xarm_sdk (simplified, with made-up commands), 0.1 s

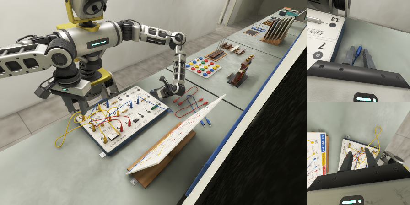R 346 -259 1045, 0 -1 -100, -87 -50 0, 38. L 277 255 815, -82 2 -57, 3 100 0, 27. Base. Camera 779 -411 1470, -44 60 -67, 74 66 11
right.set_servo_cartesian([346.0, -259.3, 1045.4, 179.8, -0.3, -60.3])
right.set_gripper_position(292)
left.set_servo_cartesian([277.3, 255.4, 815.1, -179.9, -55.0, 178.3])
left.set_gripper_position(208)
base.move(0.0, 0.0, 0.0)

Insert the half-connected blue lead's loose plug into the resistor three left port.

right.set_servo_cartesian([346.0, -259.2, 1045.4, 179.8, -0.3, -60.3])
left.set_servo_cartesian([276.6, 254.7, 814.1, -179.9, -55.0, 177.8])
left.set_gripper_position(0)
base.move(0.0, 0.1, 0.0)
